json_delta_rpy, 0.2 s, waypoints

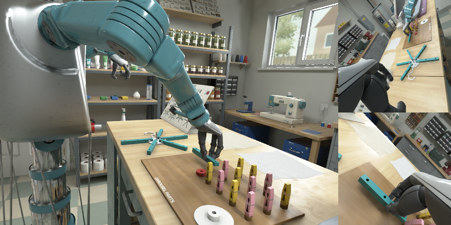R 410 -449 57, 0 0 -100, 98 -21 0, 11, tips 15 35 126, 21 62 127, 3 60 128. L 382 171 276, 0 0 -100, -49 87 0, 36, tips 15 -12 112, 15 -82 113, 6 -44 74. Base. Camera -95 -855 316, 62 76 -19, 78 -62 5

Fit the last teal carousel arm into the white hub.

{"right": {"position": {"x": 0.3, "y": 1.9, "z": 36.7}, "rotation": {"roll": 0.1, "pitch": 0.0, "yaw": 0.0}, "grip": 0.00, "thumb": {"thumb_x": -1.2, "thumb_y": 17.7, "thumb_z": -5.9}, "index": {"index_x": 0.0, "index_y": -7.3, "index_z": -2.1}, "middle": {"middle_x": 0.9, "middle_y": -9.0, "middle_z": -3.6}}, "left": {"position": {"x": -0.2, "y": 0.2, "z": 0.0}, "thumb": {"thumb_x": -0.3, "thumb_y": 0.4, "thumb_z": 0.5}, "index": {"index_x": -0.3, "index_y": -0.1, "index_z": 0.3}, "middle": {"middle_x": 0.0, "middle_y": 0.0, "middle_z": 0.4}}, "base": {"forward": -0.2, "left": -0.1, "turn_left": 0.0}}
